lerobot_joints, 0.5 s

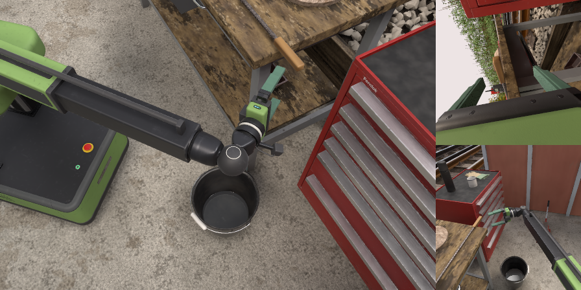R joints 9 350 85 -87 -3, 962 114 890, 20 98 -8, 5 -9 -99, 110. Torso joints 411. Camera 998 -493 1663, -16 45 -88, 96 29 -2
{"j1.pos": 9.0, "j2.pos": 350.4, "j3.pos": 85.3, "j4.pos": -87.2, "j5.pos": -3.5, "grip.pos": 100, "t1.pos": 410.9}

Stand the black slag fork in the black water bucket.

{"j1.pos": 3.1, "j2.pos": 361.7, "j3.pos": 89.9, "j4.pos": -84.2, "j5.pos": 0.0, "grip.pos": 100, "t1.pos": 410.9}
